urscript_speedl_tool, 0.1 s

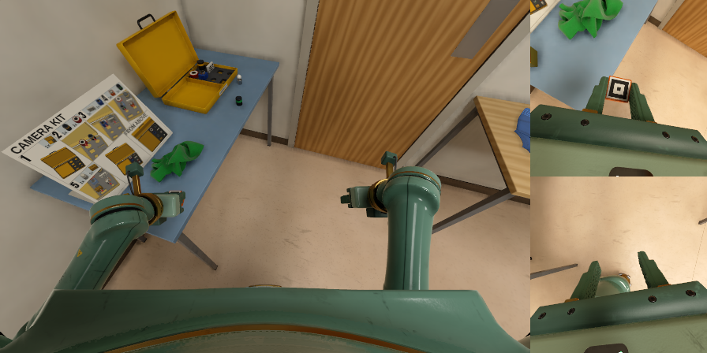R 252 491 255, 0 91 41, 100 -1 1, 59. L -253 488 265, -1 77 64, 100 1 1, 33. Base. Head 0 56. Camera 676, 0 83 56, 100 0 0

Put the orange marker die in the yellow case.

speedl(in_tool([0.000, 0.000, 0.000, 0.00, 0.00, 0.00]), a=5) # right
rq_move(118) # right
speedl(in_tool([0.000, 0.000, 0.000, 0.00, 0.00, 0.00]), a=5) # left
rq_move(202) # left
set_base([0.000, -0.065, 0.00])
set_head([0.00, 0.00])
